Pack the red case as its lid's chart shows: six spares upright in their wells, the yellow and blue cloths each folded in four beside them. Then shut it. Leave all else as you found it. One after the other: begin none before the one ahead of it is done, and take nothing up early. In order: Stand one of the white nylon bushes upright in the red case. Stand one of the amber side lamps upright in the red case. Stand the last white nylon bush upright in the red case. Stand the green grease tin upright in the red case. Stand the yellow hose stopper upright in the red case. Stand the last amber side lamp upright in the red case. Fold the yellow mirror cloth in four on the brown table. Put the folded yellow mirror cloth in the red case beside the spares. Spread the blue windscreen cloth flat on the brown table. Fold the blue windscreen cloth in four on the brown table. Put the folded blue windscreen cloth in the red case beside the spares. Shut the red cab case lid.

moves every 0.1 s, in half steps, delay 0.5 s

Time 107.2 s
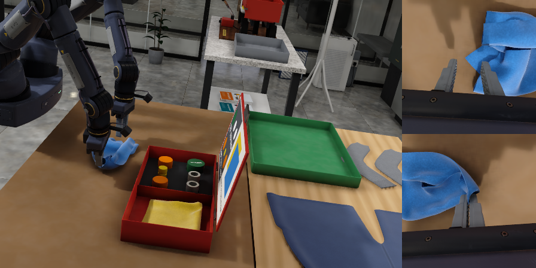C523 R442687587502597526493526404002e403561577 L450687646500600498477498403036e423568692

hold
hold
L497502502500500500464
hold
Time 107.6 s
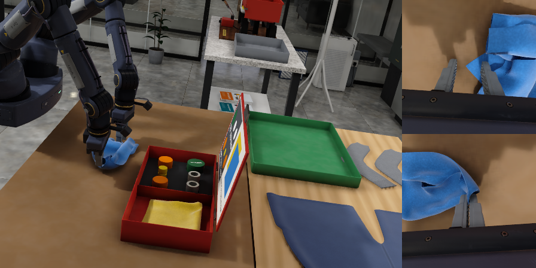C523 R442687587502597526493526404002e403561577 L451693646499600498478498402036e425573689

hold
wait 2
L498504504
hold
hold
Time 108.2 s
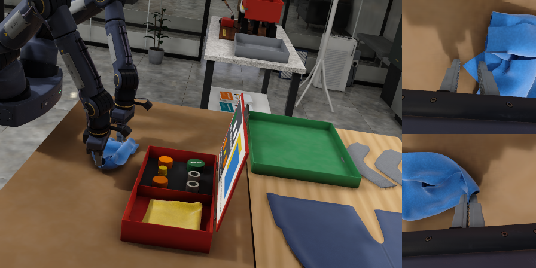C523 R442687587502597526493526404002e403561577 L451693646499600497478497402020e425573690

R501468504502500496500 L499472503496500498500
R504436507503500493500 L503438505492498495500
R512414514505500492500 L509410511488498493500
R521406522506498491500 L520402520486498493500
R538408533508498490500 L537404531484498494500
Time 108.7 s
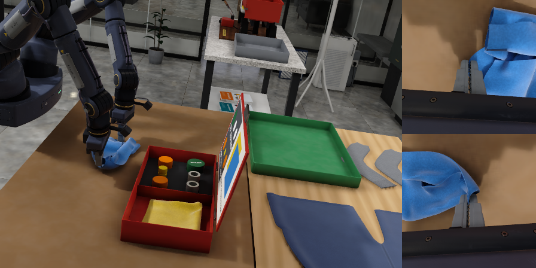C523 R442687587502597526493526404002e403561577 L451693646499600497478497402002e425573690

R551416541508498490500 L547412539484498494500
R559424547506500491500 L553420549486498493500
R563428549505500490500 L557424551486498493500
R562434551505498490500 L557426551486498493500
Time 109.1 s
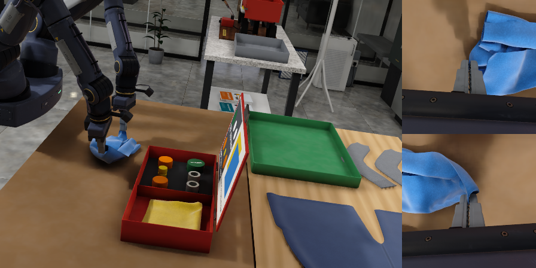C523 R444673589506596528495529404002e396554579 L452679647503600491479492402002e422564695

R563434552508498490500 L557426551486498493500
R562434551508498490500 L557426551486498493500
R563432549505500490500 L557426551486498493500
R564430551505500490500 L558424553486498493500
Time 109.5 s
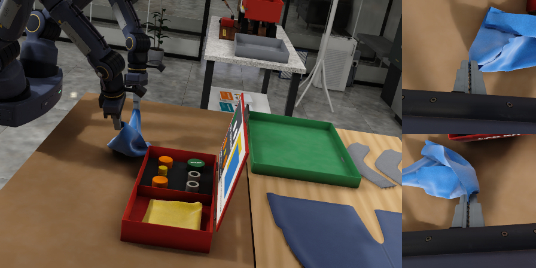C523 R455656598512594533498533406002e390548583 L463661656509598480480482404002e418555713

R564432551508498490500 L558424553486498493500
R563434549508498490500 L557428551486498493500
R563434549505500490500 L557426551486498493500
R562432551505500490500 L556426552487498494500
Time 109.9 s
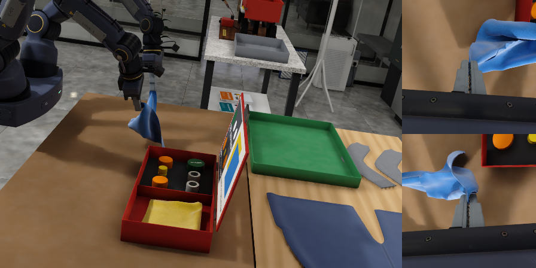C523 R469642608519591537501537407002e391546587 L476645667514594470480473406002e415552727

R561434549506498491500 L553426549487498494500e508518531
R550444539506498491500 L545440540487498494500
R536460529505500492500 L534456530490498495500
R517478515 L517474515
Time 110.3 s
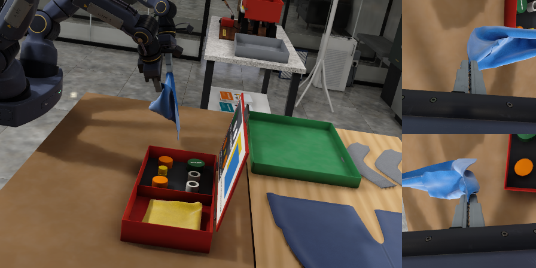C523 R484627619525588541505541409002e395547591 L489629678519590461480464409002e412552737

hold
hold
hold
hold
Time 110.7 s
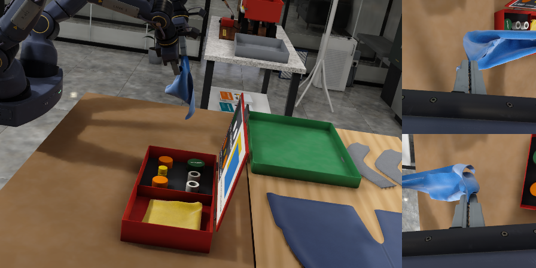C523 R496615628529585545508544411002e401549595 L500615688523585452480456412002e413555744

hold
hold
hold
hold
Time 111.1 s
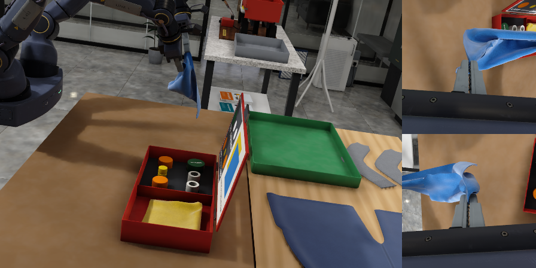C523 R497613629531584545508545411002e402549596 L501613689524584451480455413002e414555745

hold
R497498499
hold
hold
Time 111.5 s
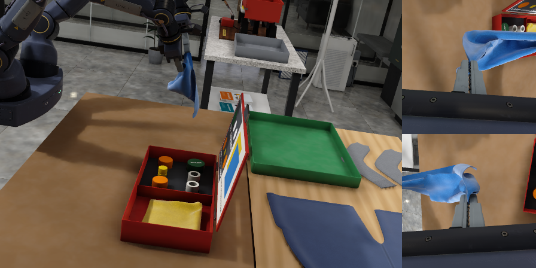C523 R497613629531584545508545411002e402549596 L501613689524584451480456413002e413555745

hold
hold
hold
R497498499
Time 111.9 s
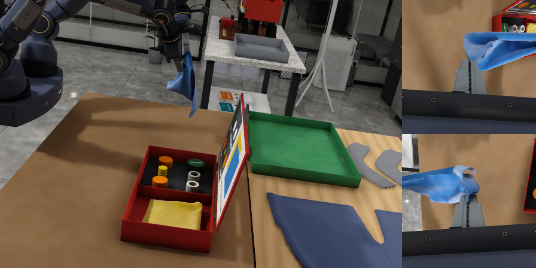C523 R497613629531584545508545411002e402549596 L501613689524584451480456413002e414555744

R497498495 L498498504
R498498489 L498498508
R497498488 L499498513
R498498489 L499498513
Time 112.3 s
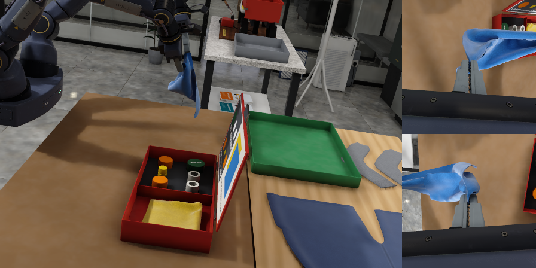C523 R497613629531584545508545411002e402549596 L501613689524584451480456413002e414555744

R498498489 L498498511
R497498488 L498498511
R497498488 L498498511
R497498488 L499498513
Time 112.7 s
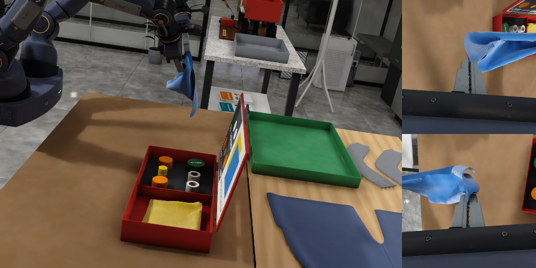C523 R497613628531584545508545411002e402550596 L501613690524584451480456413002e413555745

R498498489 L499498513
R497498488 L498498511
R495498489 L499498510
R495498489 L498498511
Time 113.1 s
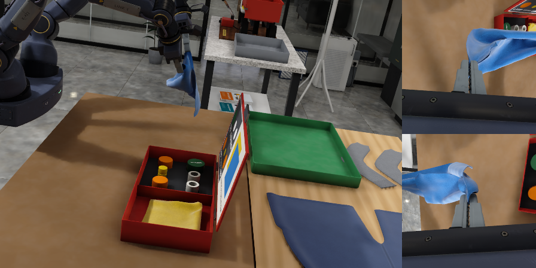C523 R497613625530584545508545411002e402550595 L502613692524584451480456413002e413555746

R496500491 L498498511
R498500489 L498498511
R497498488 L499498513
R497498488 L499498513
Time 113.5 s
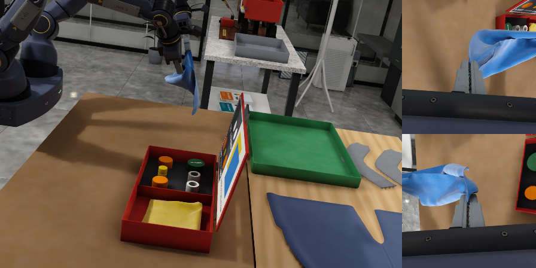C523 R497613623531584545508545411002e401550594 L502613695524584451479456413002e413556747

R497498488 L498498511
R497498488 L498498511
R497498488 L498498511
R498498489 L500498512
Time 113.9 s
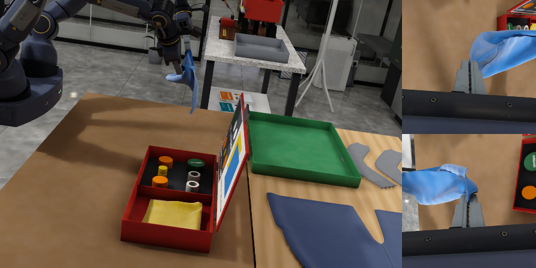C523 R497613621531584545508545411002e401550593 L502613697524584451480456413002e412556748

R498500489 L500500512
R497500488 L498500511
R497498488 L498498511
R495496489 L498498511
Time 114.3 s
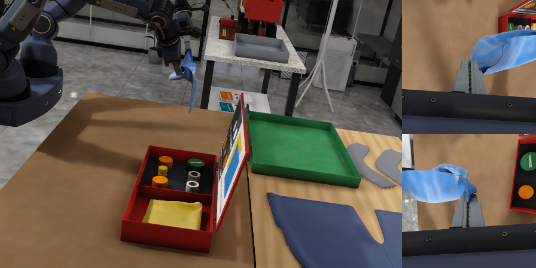C523 R496613618531584545508545411002e401550592 L502613700524584451479456413002e412556749

R495498489 L498500511
R497500488 L498500511
R497500488 L499498513
R497498488 L499498513
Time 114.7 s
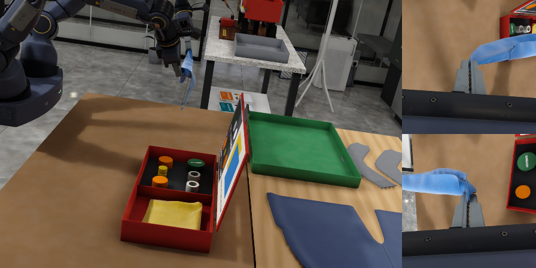C523 R496613615531584545508545411002e401551591 L502613702524584451480455413002e412556750

R497498488 L499498513
R497498488 L498498511
R497500488 L498498511
R497498488 L499498513
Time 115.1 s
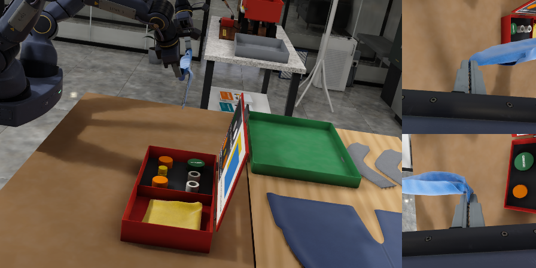C523 R496613613530584545508545411002e400551590 L502613705524584451479455413002e412557751

R497498488 L499498513
R497498488 L499498513
R498498501 L497498499
hold
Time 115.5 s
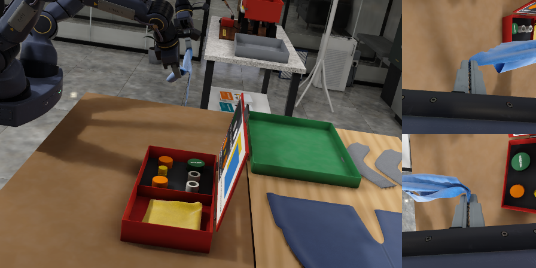C523 R496613611531584545508545411002e400551589 L503613707524584451479455413002e412557751

hold
hold
hold
hold
